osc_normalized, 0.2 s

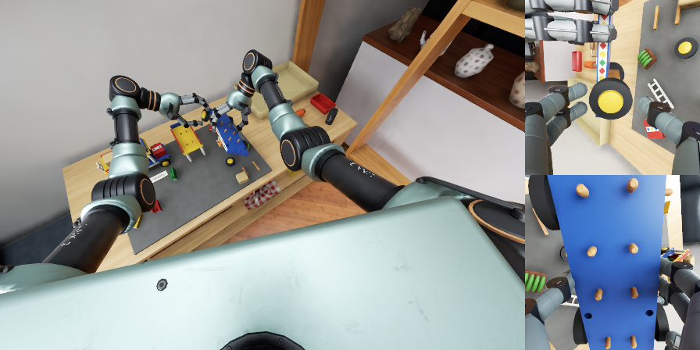R 601 24 1000, -24 58 -78, -9 79 61, 81, tips 0 -46 145, 12 52 146, -12 52 146. L 666 107 1021, 11 -78 -61, -25 58 -78, 55, tips 0 36 145, 12 -35 147, -12 -36 146. Base. Camera 118 -13 1511, 45 -10 -89, -21 -98 0

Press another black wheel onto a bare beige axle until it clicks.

[0.000, 0.000, 0.000, 0.000, 0.000, 0.000, -0.06, 0.000, 0.000, 0.000, 0.000, 0.000, 0.000, 0.000, 0.000, 0.000, -0.004, 0.038, 0.028, 0.000, 0.000, 0.000, 0.21, 0.000, -0.027, 0.000, 0.000, 0.030, 0.000, 0.000, 0.028, 0.000, 0.000, 0.000, 0.000]
